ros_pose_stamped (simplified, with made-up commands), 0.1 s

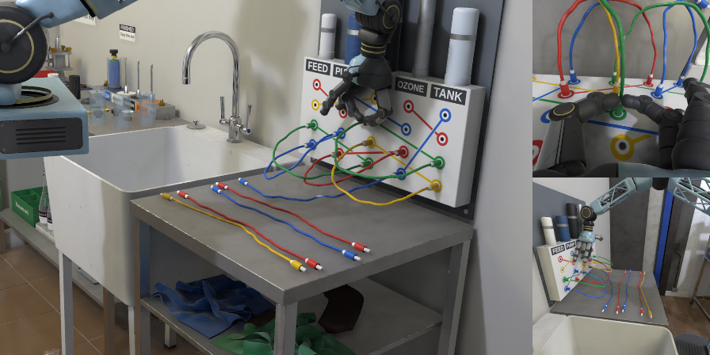R 899 126 1054, 6 17 -98, -32 94 14, 1, tips 0 -14 159, 30 106 170, 0 10 161, -30 108 169. Base. Camera -33 -1335 1436, 40 87 -30, 91 -40 5
pose: {position: {x: 0.8985, y: 0.1265, z: 1.0536}, orientation: {x: -0.162, y: 0.983, z: 0.079, w: 0.041}}
gripper: {position: 0.0008}
thumb: {thumb_x: 0.0000, thumb_y: -0.0141, thumb_z: 0.1590}
index: {index_x: 0.0303, index_y: 0.1064, index_z: 0.1699}
middle: {middle_x: 0.0000, middle_y: 0.0100, middle_z: 0.1605}
ring: {ring_x: -0.0303, ring_y: 0.1082, ring_z: 0.1694}
base: {forward: 0.0000, left: 0.0000, turn_left: 0.000}

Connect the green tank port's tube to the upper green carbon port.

pose: {position: {x: 0.8989, y: 0.1267, z: 1.0548}, orientation: {x: -0.161, y: 0.983, z: 0.078, w: 0.042}}
gripper: {position: 0.0172}
thumb: {thumb_x: 0.0000, thumb_y: -0.0221, thumb_z: 0.1580}
index: {index_x: 0.0303, index_y: 0.1214, index_z: 0.1599}
middle: {middle_x: 0.0000, middle_y: 0.0200, middle_z: 0.1595}
ring: {ring_x: -0.0303, ring_y: 0.1232, ring_z: 0.1574}
base: {forward: 0.0001, left: 0.0000, turn_left: 0.000}
